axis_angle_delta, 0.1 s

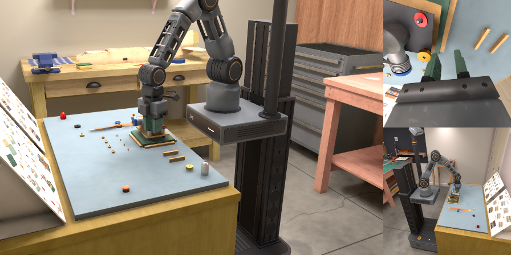R 420 128 97, -1 0 -100, -41 91 0, 31. Base. Camera 852 1285 550, -42 -84 -34, -90 44 2

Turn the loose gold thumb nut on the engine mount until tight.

position: -3.0 -0.9 0.0; rotation: -0.23 -0.70 0.68 0.2
base: 0.0 0.0 0.0
